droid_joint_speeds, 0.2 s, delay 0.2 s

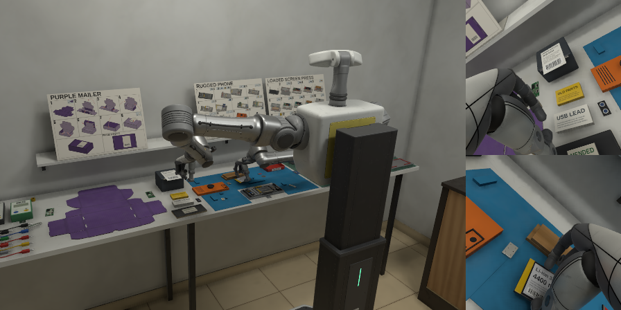R joints 50 13 -72 89 14 -78 76, 618 98 24, 0 0 -100, 99 16 0, 29, tips 14 19 123, 17 80 123, 7 47 71, -11 45 63. L joints 14 104 -54 136 21 -45 96, 460 462 152, 0 -1 -100, -97 -24 1, 5, tips 17 -36 122, 19 -66 124, 7 -47 80, -11 -43 71. Torso joints 819. Base. Camera -1085 1025 896, 83 -43 -35, -45 -89 2

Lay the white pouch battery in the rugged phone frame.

[-0.25, 0.15, -0.04, 0.75, -0.22, -0.65, 0.30, 0.87, 0.000, 0.000, 0.000, 0.000, 0.000, 0.000, 0.000, 0.005, -0.007, 0.000, 0.000, 0.000, 0.00, -0.01, 0.00, -0.01, 0.00, 0.00, -0.01, 0.96, 0.000, 0.000, 0.000, 0.000, 0.000, 0.000, 0.000, 0.000, 0.000, 0.000, 0.000, 0.000, 0.001, 0.000, 0.000, 0.00]
